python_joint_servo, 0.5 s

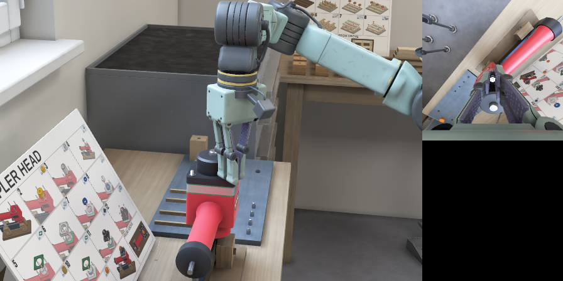R joints 28 110 -79 96 -68 98 -46, 679 201 200, 0 0 -100, 88 48 0, 10. Torso joints 602. Base. Camera 842 1220 628, -11 -93 -34, -99 11 3
arm.servo_j([0.486, 1.926, -1.371, 1.679, -1.191, 1.716, -0.809])
arm.gripper.move(0.010)
torso.move(0.602)
base.move(0.000, 0.000, 0.000)

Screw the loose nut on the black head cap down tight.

arm.servo_j([0.482, 1.853, -1.304, 1.696, -1.247, 1.788, -1.456])
arm.gripper.move(0.015)
